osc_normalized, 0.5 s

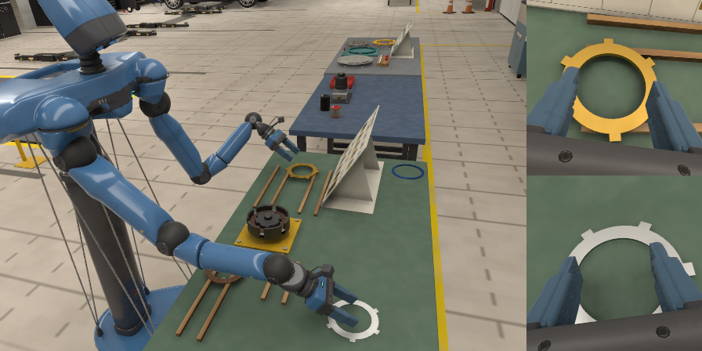R 869 -263 33, 83 12 -55, 14 -99 -1, 64. L 535 479 87, 80 -11 -59, -14 -99 0, 64. Base. Camera 917 -1006 848, -29 82 -49, 95 30 -6

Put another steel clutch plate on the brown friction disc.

[0.020, 0.002, -0.091, 0.000, 0.000, 0.000, -0.68, 0.000, 0.000, 0.000, 0.000, 0.000, 0.000, -0.37, 0.000, 0.000, 0.000]
